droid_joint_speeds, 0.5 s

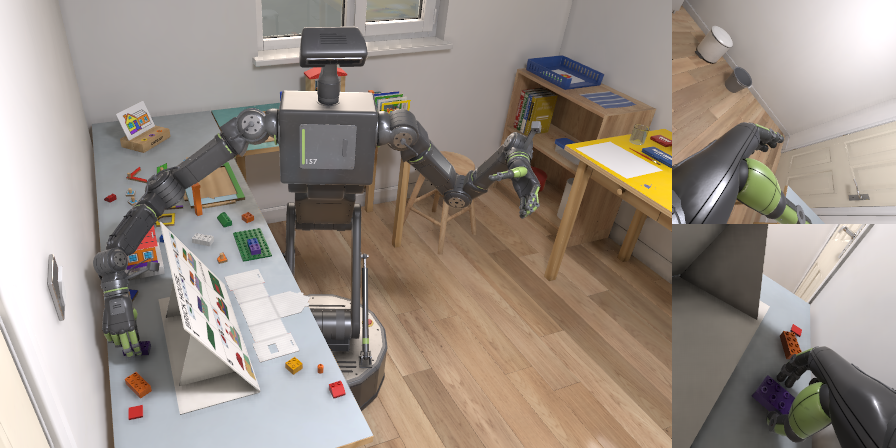R joints 32 54 -27 57 88 -49 -36, 544 -491 25, 5 12 -99, 97 23 7, 40, tips 15 19 124, 23 74 126, 7 74 125, -10 41 66, -22 39 59. L joints -10 40 69 121 89 -80 82, 353 466 387, 67 -74 -5, -68 -64 35, 96, tips 15 12 123, 21 -106 124, 4 -106 125, -13 -107 122, -28 -104 102. Torso joints 394. Base. Camera 1574 -29 1109, -83 3 -56, 2 100 3

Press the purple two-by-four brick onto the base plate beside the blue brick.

[0.01, -0.01, -0.01, 0.00, -0.02, 0.00, 0.01, 0.73, 0.000, 0.008, 0.000, 0.000, -0.014, 0.000, 0.000, -0.016, 0.000, 0.000, 0.000, 0.000, 0.000, 0.000, 0.000, 0.00, 0.00, 0.00, 0.00, 0.00, 0.00, 0.00, 0.00, 0.000, 0.000, 0.000, 0.000, 0.000, 0.000, 0.000, 0.000, 0.000, 0.000, 0.000, 0.000, 0.000, 0.000, 0.000, 0.000, 0.000, 0.000, 0.000]
